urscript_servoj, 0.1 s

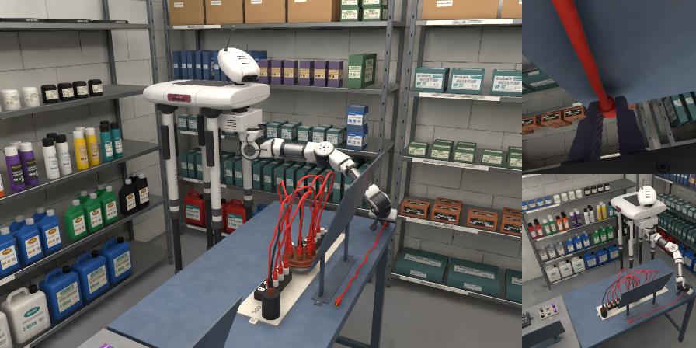R joints -9 94 123 50 -80 -96 51, 898 16 24, 0 71 -71, -100 1 1, 15. Torso joints 677. Base. Camera 1232 -1792 835, -44 84 -31, 88 47 -1
servoj([-0.1575, 1.6414, 2.1488, 0.8795, -1.3955, -1.6786, 0.8823])
rq_move(220)
set_torso([0.677])
set_base([0.000, 0.000, 0.0000])

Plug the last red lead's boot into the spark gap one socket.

servoj([-0.2162, 1.7334, 2.1619, 0.9848, -1.4271, -1.6889, 0.8867])
rq_move(255)
set_base([0.000, 0.000, -0.0001])
